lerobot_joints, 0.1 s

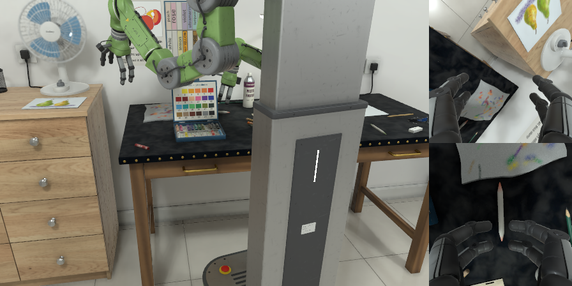R joints -13 13 41 45 47 -109 72, 595 -26 54, 9 24 -97, 92 -39 -1, 25, tips 18 -20 130, 18 21 130, -18 20 131, -18 -21 130. L joints 31 -3 58 78 58 -136 -128, 530 437 244, 43 13 -90, 78 46 43, 112, tips 18 64 147, 18 -64 147, -18 -64 147, -18 64 147. Torso joints 689. Base. Camera -850 525 506, 87 -31 -39, -33 -94 0
{"right_j1.pos": -12.8, "right_j2.pos": 12.7, "right_j3.pos": 40.9, "right_j4.pos": 44.8, "right_j5.pos": 47.3, "right_j6.pos": -109.2, "right_j7.pos": 71.6, "right_grip.pos": 20, "right_thumb_x.pos": 18.4, "right_thumb_y.pos": -20.1, "right_thumb_z.pos": 130.3, "right_index_x.pos": 18.4, "right_index_y.pos": 20.7, "right_index_z.pos": 130.3, "right_middle_x.pos": -18.4, "right_middle_y.pos": 20.1, "right_middle_z.pos": 130.7, "right_ring_x.pos": -18.4, "right_ring_y.pos": -20.6, "right_ring_z.pos": 130.5, "left_j1.pos": 31.3, "left_j2.pos": -3.5, "left_j3.pos": 58.3, "left_j4.pos": 78.0, "left_j5.pos": 57.9, "left_j6.pos": -136.1, "left_j7.pos": -127.5, "left_grip.pos": 89, "left_thumb_x.pos": 18.4, "left_thumb_y.pos": 64.0, "left_thumb_z.pos": 147.0, "left_index_x.pos": 18.4, "left_index_y.pos": -63.9, "left_index_z.pos": 147.1, "left_middle_x.pos": -18.4, "left_middle_y.pos": -64.1, "left_middle_z.pos": 146.7, "left_ring_x.pos": -18.4, "left_ring_y.pos": 64.0, "left_ring_z.pos": 146.9, "t1.pos": 688.8, "forward.pos": 0.0, "left.pos": 0.0, "turn_left.pos": 0.0}

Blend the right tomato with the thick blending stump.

{"right_j1.pos": -12.8, "right_j2.pos": 12.7, "right_j3.pos": 40.9, "right_j4.pos": 44.8, "right_j5.pos": 47.3, "right_j6.pos": -109.2, "right_j7.pos": 71.7, "right_grip.pos": 20, "right_thumb_x.pos": 18.4, "right_thumb_y.pos": -20.3, "right_thumb_z.pos": 130.3, "right_index_x.pos": 18.4, "right_index_y.pos": 20.8, "right_index_z.pos": 130.2, "right_middle_x.pos": -18.4, "right_middle_y.pos": 20.2, "right_middle_z.pos": 130.6, "right_ring_x.pos": -18.4, "right_ring_y.pos": -20.8, "right_ring_z.pos": 130.7, "left_j1.pos": 31.3, "left_j2.pos": -3.5, "left_j3.pos": 58.3, "left_j4.pos": 78.1, "left_j5.pos": 57.9, "left_j6.pos": -136.0, "left_j7.pos": -127.6, "left_grip.pos": 88, "left_thumb_x.pos": 18.4, "left_thumb_y.pos": 63.9, "left_thumb_z.pos": 147.0, "left_index_x.pos": 18.4, "left_index_y.pos": -63.8, "left_index_z.pos": 147.1, "left_middle_x.pos": -18.4, "left_middle_y.pos": -63.6, "left_middle_z.pos": 146.7, "left_ring_x.pos": -18.4, "left_ring_y.pos": 64.2, "left_ring_z.pos": 146.8, "t1.pos": 688.8, "forward.pos": 0.0, "left.pos": 0.0, "turn_left.pos": 0.0}
